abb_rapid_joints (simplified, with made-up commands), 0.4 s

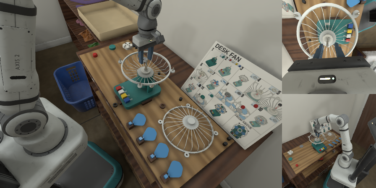R joints 17 19 103 0 58 93, 537 -144 226, 0 -1 -100, -94 33 0, 38. Torso joints 475. Base. Camera 54 -438 674, 53 34 -78, 57 -82 3
MoveAbsJ [16.7,18.7,103.0,-0.5,58.4,93.0], v10, fine, tool0;
g_MoveTo 38.4;
Set_torso [475.0];
Set_base [0.0,0.0,0.0];

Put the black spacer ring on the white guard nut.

MoveAbsJ [16.8,9.1,110.2,-0.2,60.7,69.0], v200, fine, tool0;
Set_base [0.2,0.0,0.0];
